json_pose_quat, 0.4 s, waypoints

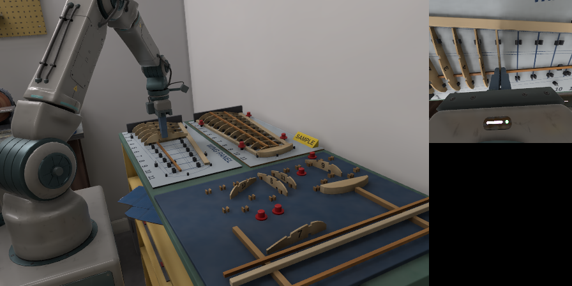R 399 401 50, 0 0 -100, 0 -100 0, 2. Base. Camera 161 -663 387, 34 88 -34, 92 -39 -7
{"arm": {"position": [0.399, 0.401, 0.050], "rotation": [0.000, 1.000, 0.001, 0.001], "gripper": 0.002}, "base": [0.000, 0.000, 0.000]}

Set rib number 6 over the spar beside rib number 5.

{"arm": {"position": [0.400, 0.401, 0.043], "gripper": 0.000}}
